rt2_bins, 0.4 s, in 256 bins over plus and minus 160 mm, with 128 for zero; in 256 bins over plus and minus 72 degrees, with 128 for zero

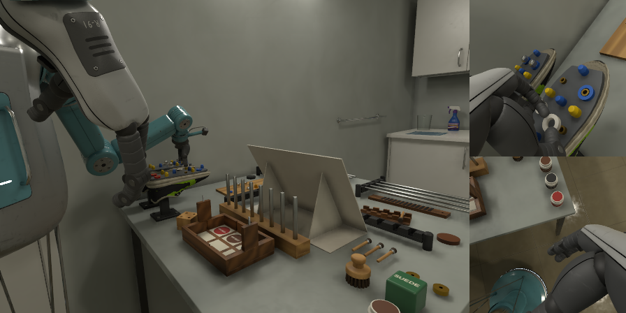R 413 -6 379, -72 23 -65, 69 19 -70, 96, tips 15 -12 123, 21 106 124, 4 106 125. L 76 683 190, 0 1 -100, 64 -77 0, 8, tips 16 -30 107, 18 -62 108, 7 -45 63. Base. Camera 653 -194 416, -37 91 -18, 93 37 -4

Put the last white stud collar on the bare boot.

0 128 128 128 128 128 128 0 128 128 128 128 128 128 128 128 128 128 128 115 128 128 128 255 128 128 128 128 128 128 128 128 128 128 128 128
